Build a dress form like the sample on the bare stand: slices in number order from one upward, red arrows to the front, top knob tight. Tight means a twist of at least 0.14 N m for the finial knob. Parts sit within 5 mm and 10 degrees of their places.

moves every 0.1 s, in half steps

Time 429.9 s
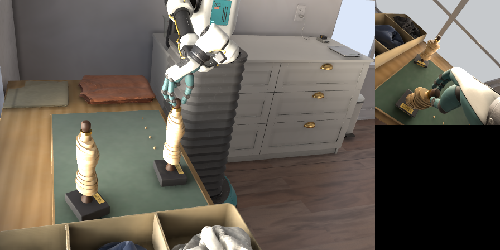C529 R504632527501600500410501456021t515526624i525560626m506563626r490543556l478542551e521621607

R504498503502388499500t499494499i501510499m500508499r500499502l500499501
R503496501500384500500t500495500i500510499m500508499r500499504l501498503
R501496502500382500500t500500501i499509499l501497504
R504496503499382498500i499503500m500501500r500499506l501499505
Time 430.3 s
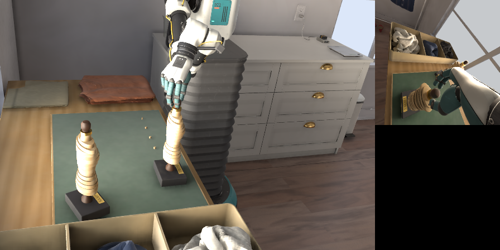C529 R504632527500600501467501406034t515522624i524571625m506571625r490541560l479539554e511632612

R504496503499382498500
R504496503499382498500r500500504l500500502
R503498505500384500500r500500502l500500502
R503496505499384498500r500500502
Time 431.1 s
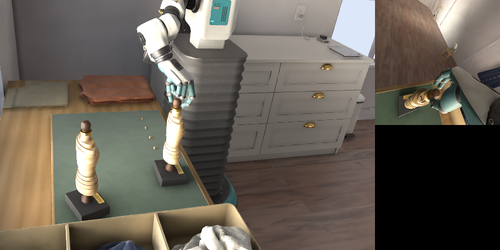C529 R505632528499600500594501467032t515524625i524570625m506570625r490541566l478539559e486620605

R503494505499426498500
R503494505499464498500
hold
hold
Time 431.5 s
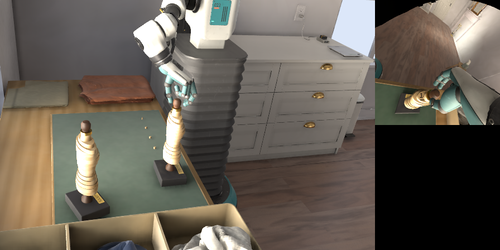C529 R505632528500600500600500491032t515524625i524570625m506570625r490541566l478539559e488612600

hold
Rt500506500i499496501m500495500
hold
R504496503t500506500i500496500m500495500
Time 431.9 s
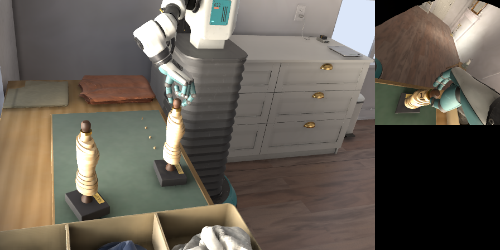C529 R505632528500600500600500491026t515526625i523567626m506566625r490541566l478539559e488611600

R504496503500502500500t500500499i500494500m501495500
Ri500494500m501495500
Ri500494500m500495500
R502496504i500494500m500494500
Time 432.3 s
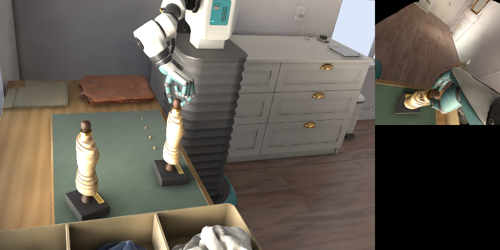C529 R505632528500600500599500490022t515524624i524561626m506561626r490541566l478539559e488612600

Rt500501500i500494500m500499500
R499496503499514503500i500494500
R499498503499544503500t500508499i499496498m500495498r500500499
R499498503501572502500t501517496i498492496m499491496r500500497l501500498
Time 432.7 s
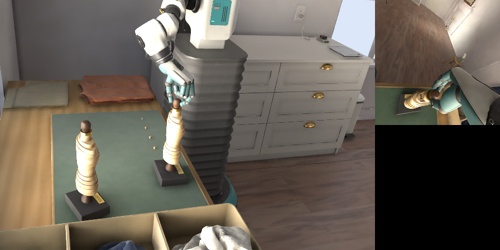C529 R505632528499600500596501472020t514524625i524558626m507560626r490541566l478539559e487615602

R499498503500584500500t502522494i498490495m499489495
R499496503500588500500t503523493i498489496m499488495r500500497l501500497
R501496502500584500500t503526492i497488495m499486494r500500497
R501496502500558500500l500500498
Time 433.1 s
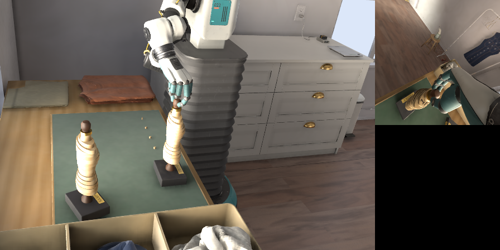C529 R505632528500600501571501429017t514527624i524557625m506560626r491541563l479539556e486627609

R502496504500526500500r499500497l500500498
Rt503519494i498491496m500489495l500500498
R499496503r500500497l500501498
Rt503521493i498489496m500488494r500501497l500501498
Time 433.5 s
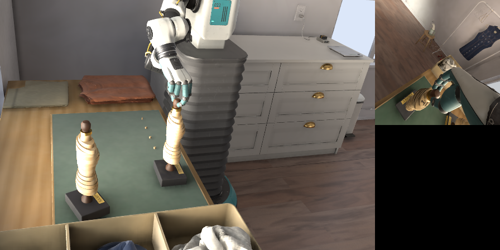C529 R505632527500600501562501422018t514527624i523558625m507560626r490540559l479540554e487628610

R500496504500508500500l500501498
R500496504500526500500t503525492i498487496m499486494r500501498l500501498
R501496502501540502500t504527491i497486495m499484493r500501498
R501496502501548502500i497486494l500501499
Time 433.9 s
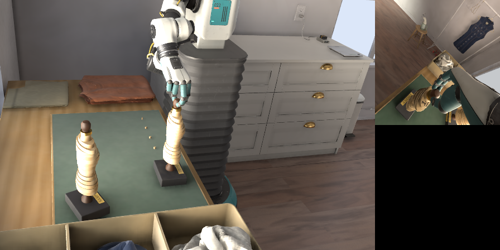C529 R505632527500600501550501413017t514527624i524558626m507561626r490542557l478541552e489630611

R502496504499548503500t503525492i497487495m498485493r500501499
R500496504498548501500t503519494i498490496m498488495r499501499
R500496504500548500500t503522493i498489496m498487494
R501496502500548500500t504524492i498488495m499485493
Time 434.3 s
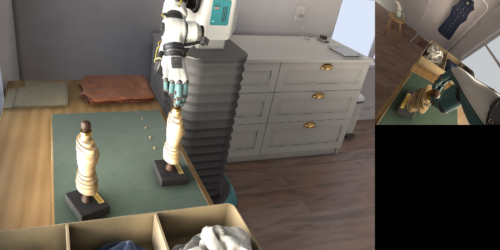C529 R505632527500600500520500402017t514527624i524558626m506561626r490543556l478542551e496633612

R501496502501548502500t504527490i497486494m499484492
R502496504501548502500
R502496504501548502500t503521494i497490496m500488495r500501500
R502496504500548500500t503521493i498489495m499487494
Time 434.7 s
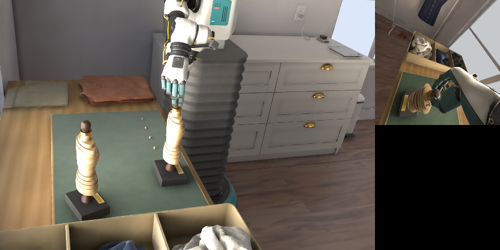C529 R505632527500600500483500401017t514527624i524558625m507561626r490543556l478542551e504633613

R502496504500548500500t504524492i498487495m499486494
R502496504500548500500t504527490i497486494m499484492
R502496504501548502500
R502496504503548501500
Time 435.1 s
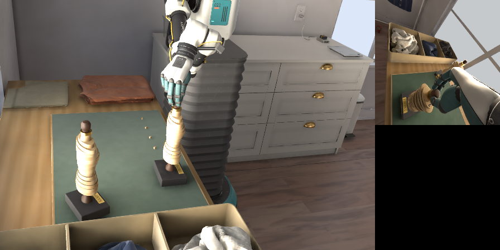C529 R504632527500600500452500412017t514527624i523558625m507561626r490543556l478542551e511632612

R502496504503548501500m499484493
R503496505500546500500
R503496505500548500500
R502496504500548500500
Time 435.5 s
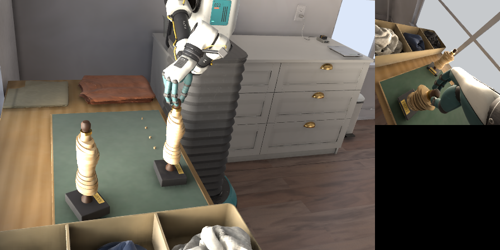C529 R504632527500600500427500432017t514527624i523558625m507561626r490543556l478542551e517628611

R502496504502548499500
R502496504500546500500
R503496505500548500500
R503496505502548499500
